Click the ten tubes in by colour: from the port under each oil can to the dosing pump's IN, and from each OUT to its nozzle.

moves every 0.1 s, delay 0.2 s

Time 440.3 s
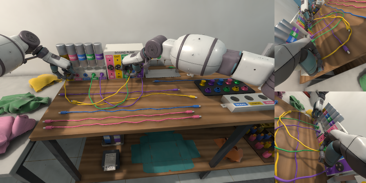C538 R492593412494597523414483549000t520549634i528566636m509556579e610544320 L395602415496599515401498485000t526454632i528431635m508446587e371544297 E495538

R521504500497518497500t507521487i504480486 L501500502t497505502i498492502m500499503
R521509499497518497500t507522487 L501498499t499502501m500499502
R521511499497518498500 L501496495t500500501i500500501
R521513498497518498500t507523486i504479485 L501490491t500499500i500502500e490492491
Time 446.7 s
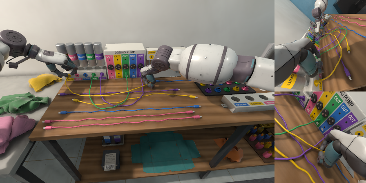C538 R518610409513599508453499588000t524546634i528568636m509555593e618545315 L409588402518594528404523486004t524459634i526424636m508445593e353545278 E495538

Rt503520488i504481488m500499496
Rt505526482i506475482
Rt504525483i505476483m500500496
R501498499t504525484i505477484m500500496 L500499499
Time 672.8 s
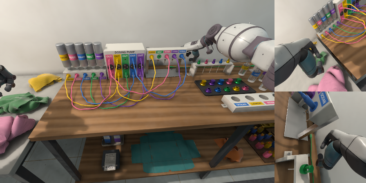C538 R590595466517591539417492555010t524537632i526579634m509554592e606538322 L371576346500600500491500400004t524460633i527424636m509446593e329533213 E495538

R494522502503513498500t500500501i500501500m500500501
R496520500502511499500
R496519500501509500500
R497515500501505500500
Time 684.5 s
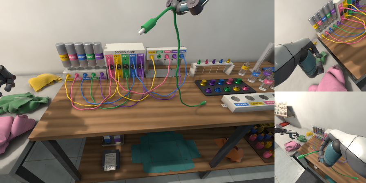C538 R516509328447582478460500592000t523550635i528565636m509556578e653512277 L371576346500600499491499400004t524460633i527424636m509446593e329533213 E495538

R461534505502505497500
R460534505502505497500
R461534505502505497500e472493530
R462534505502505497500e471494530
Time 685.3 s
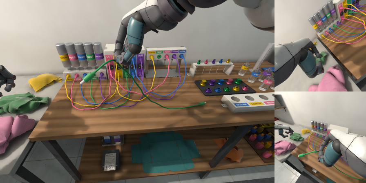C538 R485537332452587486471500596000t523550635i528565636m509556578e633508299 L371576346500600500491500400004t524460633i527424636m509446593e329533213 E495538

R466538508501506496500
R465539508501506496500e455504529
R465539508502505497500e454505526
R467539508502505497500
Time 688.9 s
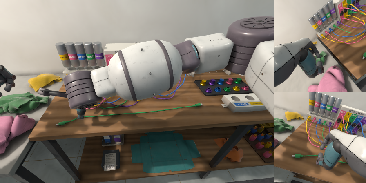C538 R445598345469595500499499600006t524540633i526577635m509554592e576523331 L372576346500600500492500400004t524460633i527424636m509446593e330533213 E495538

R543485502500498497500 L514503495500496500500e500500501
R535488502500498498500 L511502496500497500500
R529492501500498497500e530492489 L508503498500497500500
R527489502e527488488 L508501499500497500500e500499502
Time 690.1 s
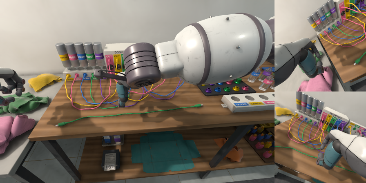C538 R485584347479598500491498600005t524540633i526577635m509554592e614513315 L384579342500600500505500400004t524460633i527424636m509446593e329533215 E495538

R530494504500499498500 L510502498500498500500
R530497504500499498500 L510503497499498500500
R529499505500499498500e523502482 L509504497499498500500
R529499506500499498500e522499481 L509504498500498500500
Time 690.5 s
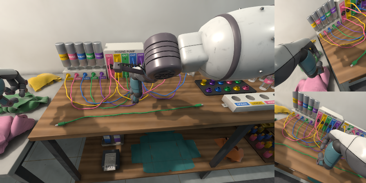C538 R499580349482598500489498599005t524540633i526577635m509554592e628512305 L389580341500600500509500400004t524460633i527424636m509446593e330532217 E495538

R529500506500499498500 L509504498500497500500
R530503506500499498500 L509504497500497500500
R530503507500499498500 L509503498500498500500
R530503507500498498500e519503480 L509504498500498500500
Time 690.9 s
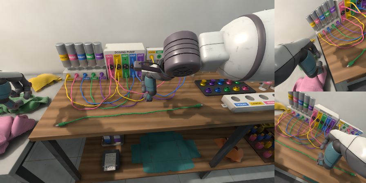C538 R512581351485599500487498599005t524540633i526577635m509554592e638514297 L393582340500600499513499401004t524460633i527424636m509446593e330532219 E495538

R530503507500498498500 L509504498500498500500
R530502507500499498500 L509504497500498500500
R530503506500499498500 L509504498500498500500
R529502506 L509504498500498500500
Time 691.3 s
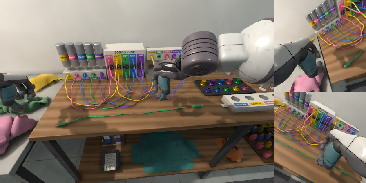C538 R525582354487599499485499599005t524540633i526577635m509554592e646517288 L397584339500600499516499401004t524460633i527424636m509446593e330532221 E495538

R529503507500499498500e515505481 L509504498500497500500
R530503507501499498500e514503480 L509504497
R530502507501499498500 L509504497500498500500
R530502507500499498500 L510504497500498500500
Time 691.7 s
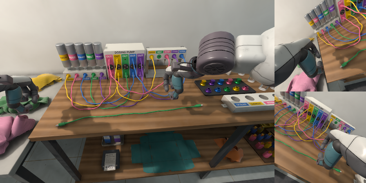C538 R537584357490600499483499599005t524540633i526577635m509554592e653519279 L400586338500600500520500402004t524460633i527424636m509446593e330531223 E495538

R529502507500499498500 L510503498500498500500
R529504507500499498500 L509504499500498500500
R529503507 L509504498500497500500
R531503507500498498500e512506480 L509505497
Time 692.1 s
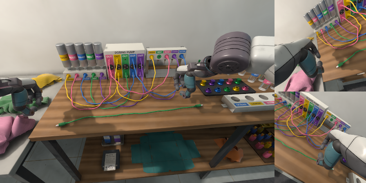C538 R549584360493600500482499598005t524540633i526577635m509554592e657522273 L404587337500600500522500402004t524460633i527424636m509446593e331531225 E495538

R539507508501498498500e512505476 L512507497499497500500
R545511509501498497500 L514509497499496500500e502498514
R545515508500498497500 L514510497500496500500e502497513
R539516507 L512510497500497500500e502496512
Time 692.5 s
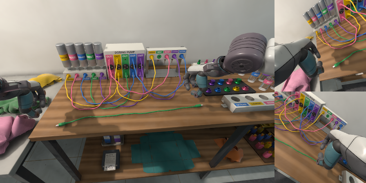C538 R566587363496600500479499598005t524540633i526577635m509554592e664525262 L409589335500600499527499404004t524460633i527424636m509446593e332530230 E495538

R528514504500499498500 L509510497500498500500
R517509503 L505506499
R507504501 L502503499
R502502501
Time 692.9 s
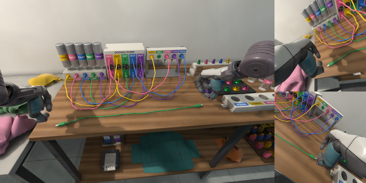C538 R580593366499600500477500597005t524540633i526577635m509554592e666528255 L413593334500600500531500405004t524460633i527424636m509446593e332530234 E495538

hold
R500500500
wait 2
R494506498501501497500 L507506502499499502500
R487513496501501494500 L515513504498499505500
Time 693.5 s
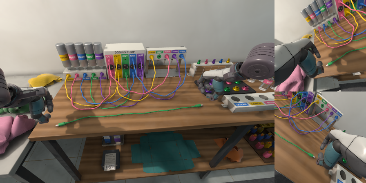C538 R582594366499600500477500597005t524540633i526577635m509554592e667529255 L414594334500600500531500405004t524460633i527424636m509446593e333530234 E495538

R480520494502502492500 L522521506497499508500
R478522493502503491500 L524524508497499509500
R481522493502502492500 L522524506497499508500e518498546
R486521495501502494500 L516521504498500506500e515500534
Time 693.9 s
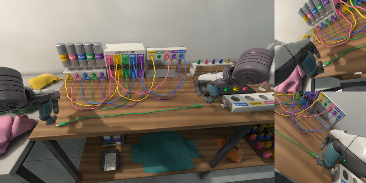C538 R576600364508600502479499598005t524540633i526577635m509554592e664528263 L420600335492600496532499405004t524460633i527424636m509446593e338529251 E495538

R492518497501501497500 L508518502499500503500e509502519
R497514499 L503515500
R500511499 L500511499
R500507500500500500500 L500506499
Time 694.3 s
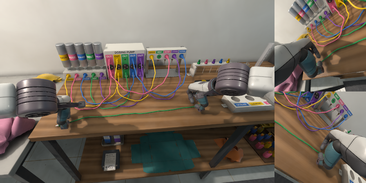C538 R571608362515599504481499598005t524540633i526577635m509554592e661529268 L425609337485599494533499405004t524460633i527424636m509446593e343530260 E495538

R500504500 L500503500
Ri500500501
hold
L500502500t500498500i500501501
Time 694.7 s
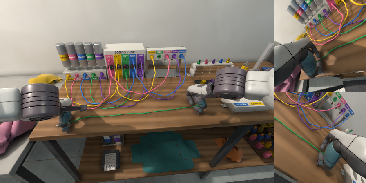C538 R571610363515599504482499598005t524540633i527576634m509554592e661530269 L425611337485599494533499405004t524460633i527424635m509446593e343530261 E495538

Rt500504500i500496501 Lt500495500i500504501
Lt500495500
Rt500504500 Lt500496500i500504501
Rt500503500i500496501 Lt500497500i500504501
Rt500503500 Lt500497500i500504501
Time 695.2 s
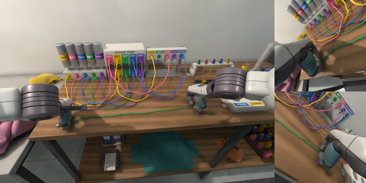C538 R571610363515599504482499598000t524543633i527572634m509554592e661530269 L425611337485599494533499405000t524455633i527428635m509446593e343530261 E495538

Rt500503500i500497501 Lt500497500i500504501
Rt500503500i500497501 Lt500496500i500504501
Rt500504500i500497501 Lt500496500i500505500
Rt500499500i500497501 Lt500495500i501505500
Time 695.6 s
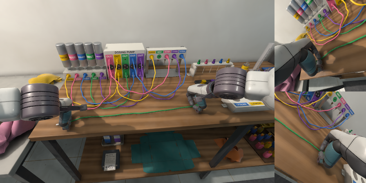C538 R571610363515599504481499598000t524546633i527569634m509554592e661530269 L426611337485599494533499405000t524453634i527431635m509446593e343530261 E495538

Ri500499501 Lt501495497i501505498m500500499
Rt501503498i501497499m500500499 Lt502484490i503515491m500500497
Rt501505498m500500498 Lt504476484i505523484m500501496
Rm500500497 Lt504475484i505523484m500500496
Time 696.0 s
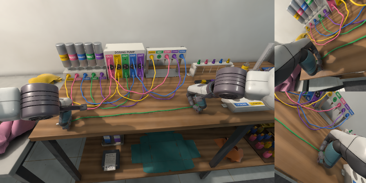C538 R571610363515599504481499598000t524546633i528568635m509554592e661530269 L425611337485599494533499406000t524451633i528434635m509446592e343530261 E495538

R500502499 Lt504478486i504520487m500500496
R500499499 L500498500t504480487i504519488m500500496
R499494499 L501493500t503482489i503517490m500500496
R497482499i500498499 L503482501t503484491i503515491m500500496
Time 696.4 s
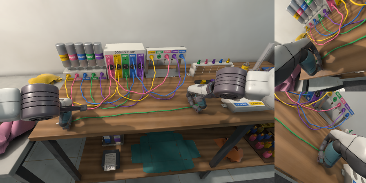C538 R571610362515599504481499598000t524547633i528568635m509554590e661529269 L426610337485599494533499405000t524450633i528434635m509446587e342530261 E495538

R495472499500499500500m500500499 L506472501500501500500t502486492i502512493m500500497e501486501
R495467498500496500500 L507467501500505500500t502488493i502511493m500499497
R496468497501492500500e502490492 L508467503499509501500t501487492i500512493m500499497
R497470497502489500500m500500499e505489487 L507470504498513501500
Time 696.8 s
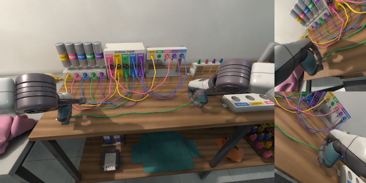C538 R570599362515599504479499598000t524548633i528568635m509554589e661527267 L428600337485599494530499404000t526451634i533435635m509446582e343525260 E495538

R499473497502486500500 L507473504498517501500i496509495m500499498
R501476497501485499500 L507476504498518500500t501484491m500499498
R501474498502485500500 L507474505499518500500i496509494
R500474497502485500500 L507475504499519501500i500513492
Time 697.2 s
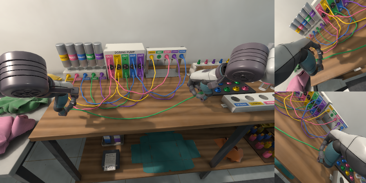C538 R569589361515598509463497593000t524548633i528568635m509554588e663525263 L430590339483598495511497401000t524451634i532436635m509445580e342522258 E495538

R500475497502485500500 L507475505498519501500t505483490i502515490
R499476501502485501500 L508476508498518500500i503516490
R498478506501485501500 L510478512498518500500t506482490m500500501e503490502
R496481513501485500500m500500501 L514481519499518501500t506481489i503517489m500500502e507487510
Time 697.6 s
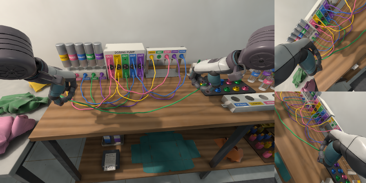C538 R569577360512598516441494581000t524548633i528568635m509554588e666525257 L434578342481598498480495402000t521451634i528434636m509444579e341519255 E495538

R494484519502485501500e495497511 L518483525499518501500
R492485523502485501500e494498515 L519485529499518501500t506480488i504518488m500501502
R492486524502485501500e491497519 L519486530499518501500
R492485525502485501500e490495520 L520485530500518501500i504519488
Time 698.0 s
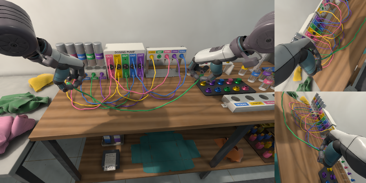C538 R566569367507598521425492565000t524548633i528568635m509554589e664524261 L441570351479598502455492411000t521451634i528434636m509445581e345514261 E495538

R491485524502485501500e488494522 L520486530500519501500t506479487i504519487
R490487525502485502500e487494523 L521487531500519501500i504520487
R488490526502485502500 L522490531500518500500t507478486
R485496527502486502500 L526497533502518498500t507477486i505520486
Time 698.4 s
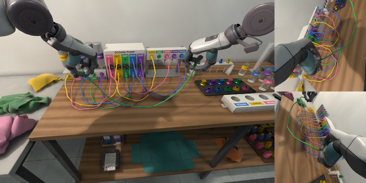C538 R562563378501597524412489547000t524548633i528568635m509554589e659521270 L450564365478597507432490427000t521451634i528434636m509445581e353510273 E495538

R481501528502486503500 L529504535503518496500t507477485i504521485
R478504530502486504500 L531507537503517495500t507476485m500499499
R477505530502486504500e477506533 L532508538503517495500i505522485
R477505530502486503500e474506534 L533508538504517495500t507475484i505522484
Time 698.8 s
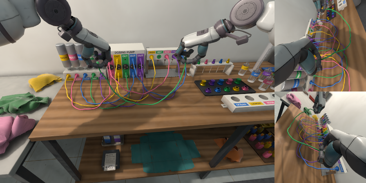C538 R554562390491596526405484527000t524548633i528568635m509554589e652523282 L462564380485598515415495447000t521451634i528434636m509445581e362514285 E495538

R478504530502487503500e473508533 L532508537504517495500
R478505529502487503500e472512532 L530509535504517495500i505523483m500500499
R480506528502488503500e471511531 L527509534504516494500t507474483
R485511525502492502500e476511524 L518513530504512491500t508474483i506524483
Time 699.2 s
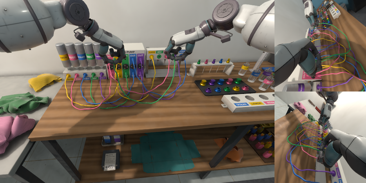C538 R544564403482595526402479507000t524548633i528568635m509554589e640526297 L476567396497598521405503470000t521451634i528434636m509444580e374522298 E495538

R491512523501496502500e480509519 L508514525505508488500t508473482i506524482
R495510516501498501500 L500512517504505488500i506525482
R498508509 L497509509503503491500m500500499
R500504504 L498504504t508474483i506524483
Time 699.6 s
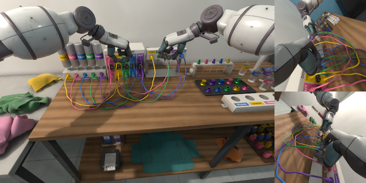C538 R539569412477594525403476498000t524548633i528568635m509554589e631530305 L482573406514596526403519484000t521451634i528434636m509444580e380535303 E495538

Lt507477486i505520486m500499498
Rm500500499 Lt506481489i504517489m500499497
Lt505485491i503514491
Lt505486492i503513492m500500499
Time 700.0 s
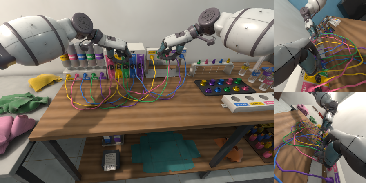C538 R539570413477594525403477498000t524548633i528568635m509554589e630531306 L482574408518595527404523485000t521451634i528434636m509444577e379538303 E495538

Lm500500501
hold
L500500500m500501502
R499500501499500499500
R496503503497501496500
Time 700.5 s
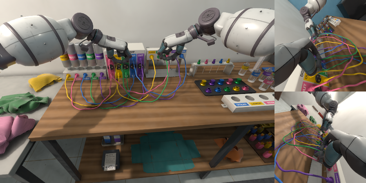C538 R539570413477594525403477498000t524548633i528568635m509554588e631531306 L482574408518595527404523485000t521451634i528434636m509443577e379538303 E495538

R491506506494502492500 Lt505485492
R489507508493503490500 L499500500500500499500
R489507508493503489500
R492508509493502490500
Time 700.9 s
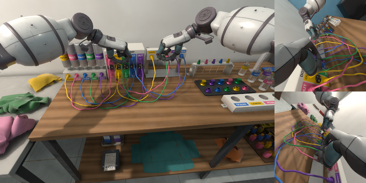C538 R537572415484597520401484501000t524548633i528568635m509554588e624527311 L482574408518595527404523485000t521451634i528434636m509444578e379538303 E495538

R495507510494502491500
R498506510e482493510
R500504508499500498500
R501501506500500499500
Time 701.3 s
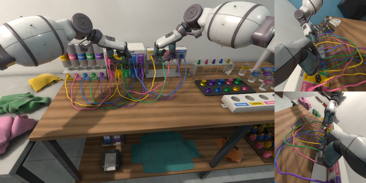C538 R534575418498599511400497505000t524548633i528568635m509554588e614524317 L482574408519594527404524485000t521451634i528434636m509444578e379538303 E495538

R499500505
R499499505
R499500505
R500500504
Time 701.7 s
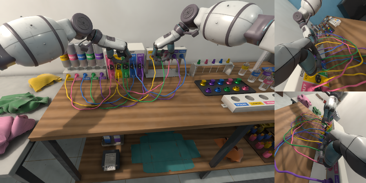C538 R534576421499599511400498505000t524548633i528568635m509554588e611524319 L482574408519594527404524485000t521451634i528434636m509444578e379538303 E495538

R500500502
hold
hold
hold
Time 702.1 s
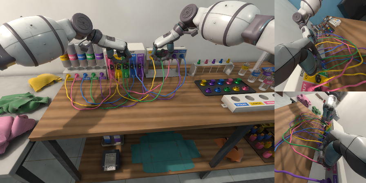C538 R534576422499599511400499505000t524548633i528568635m509554588e610524319 L482574408519594527404524485000t521451634i528434636m509444578e379538303 E495538

R500500503
R500500504m500500501
R499501504
R499501504
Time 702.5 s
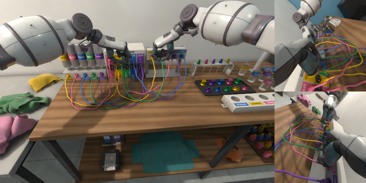C538 R534576423499599511400499505000t525548633i528568635m509554588e610524319 L482574408519594527404524485000t521451634i528434636m509444578e379538303 E495538

R500501504
hold
hold
hold
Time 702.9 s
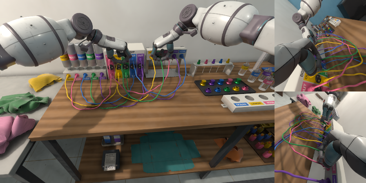C538 R534576423499599511400499505000t526547633i528568635m509554589e609524320 L482574408519594527404524485000t521451634i528434636m509444578e379538303 E495538

R500499504500499500500
R500499506501498499500
R499499507501497498500i500497499 L500501501
R499499507501497498500m500500499
